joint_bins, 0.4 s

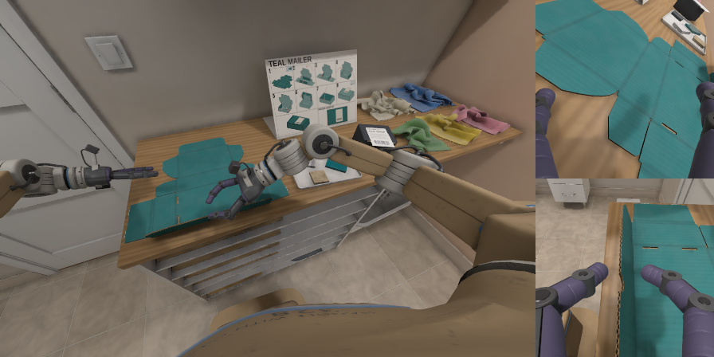R joints 60 26 -62 100 -52 5 147, 374 46 87, -4 88 -47, 100 4 0, 30, tips 0 -24 146, 0 23 147. L joints 78 24 -97 17 -38 75 160, 581 228 64, 24 -91 -35, -77 -40 50, 126, tips 0 75 146, 0 -74 147. Torso joints 465. Base. Camera 100 -21 481, 63 -19 -76, -28 -96 0

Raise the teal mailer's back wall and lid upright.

123 127 125 122 132 128 119 41 128 132 128 128 124 128 125 141 138 156 134 110 134 255 128 128 128 128 128 128 128 128 128 128
